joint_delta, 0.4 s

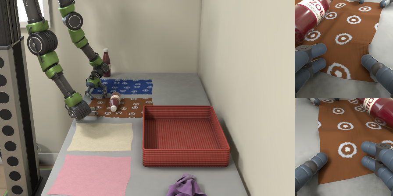R joints 23 5 32 38 -94 -58, 306 -105 817, 31 87 -40, 95 -26 17, 46, tips 0 -32 145, 12 32 147, -12 32 147. L joints 25 11 22 37 -92 -61, 322 118 817, 31 -87 -39, -95 -26 -16, 48, tips 0 33 145, 12 -32 147, -12 -32 147. Torso joints 841. Base. Camera 604 -1844 1587, 0 93 -37, 100 0 0

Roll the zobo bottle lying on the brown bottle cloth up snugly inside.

R501508485498512490498t500502500i500497499m500498499 L498510481499515495496t500497500i500503500m500503500 T498 B500500500
